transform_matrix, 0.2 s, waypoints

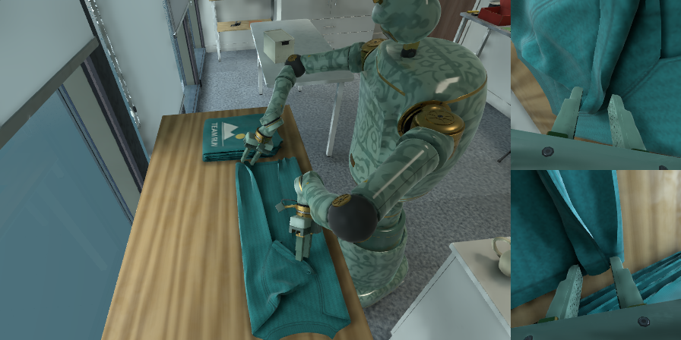R 545 -107 833, 48 8 -87, 86 13 49, 34. L 359 341 842, 10 61 -78, -58 -61 -55, 31. Base. Camera 456 806 1617, 5 -74 -68, -100 -3 -4
right matrix: -0.146 0.864 0.481 0.545 0.989 0.125 0.076 -0.107 0.005 0.487 -0.873 0.833; gripper: 0.034
left matrix: 0.809 -0.579 0.098 0.359 -0.507 -0.605 0.613 0.341 -0.296 -0.546 -0.784 0.842; gripper: 0.031
base: 0.000 0.000 0.000

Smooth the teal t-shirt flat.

right matrix: -0.145 0.931 0.336 0.543 0.989 0.134 0.058 -0.107 0.009 0.341 -0.940 0.831; gripper: 0.037
left matrix: 0.810 -0.578 0.099 0.353 -0.507 -0.605 0.614 0.334 -0.295 -0.547 -0.783 0.843
